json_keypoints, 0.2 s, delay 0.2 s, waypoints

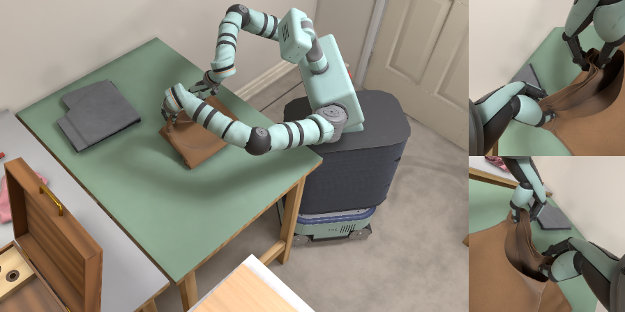R 602 59 121, 1 16 -99, 88 -47 -7, 0, tips 15 39 102, 23 49 105, 3 48 104. L 698 126 120, -7 8 -99, -56 82 10, 0, tips 12 -36 103, 25 -45 104, 4 -49 105. Base. Camera 626 1324 1392, -8 -62 -78, -99 11 1
{"right": {"points": [600.5, 39.7, 239.3, 592.8, 64.0, 121.6, 610.5, 54.6, 120.2], "thumb": [15.3, 39.3, 101.9], "index": [23.2, 49.1, 105.4], "middle": [3.1, 48.0, 104.1]}, "left": {"points": [706.9, 116.7, 239.2, 692.7, 134.1, 120.9, 704.0, 117.7, 118.8], "thumb": [12.1, -36.5, 103.0], "index": [24.8, -45.4, 104.4], "middle": [3.8, -49.2, 105.2]}, "base": [0.0, 0.0, 0.000]}

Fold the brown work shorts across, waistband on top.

{"right": {"points": [593.6, 49.4, 239.4, 585.8, 72.8, 121.6, 603.4, 63.5, 120.3], "thumb": [16.9, 58.8, 91.4], "index": [16.9, 31.9, 97.0], "middle": [3.7, 40.6, 100.3]}, "left": {"points": [700.0, 125.6, 239.1, 685.6, 142.9, 120.9, 696.9, 126.5, 118.8], "thumb": [16.1, -59.2, 90.4], "index": [17.0, -31.6, 97.6], "middle": [4.1, -38.4, 100.2]}, "base": [5.7, -6.6, 0.000]}
